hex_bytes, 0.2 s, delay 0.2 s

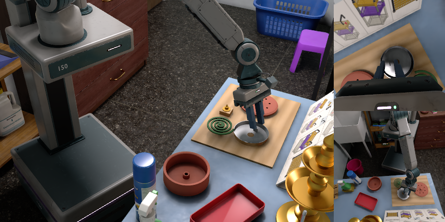R 274 793 950, 23 93 -28, -77 0 -63, 25. Camera 1539, 0 62 78, 100 0 0

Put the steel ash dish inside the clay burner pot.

7E3809834800800800E1B
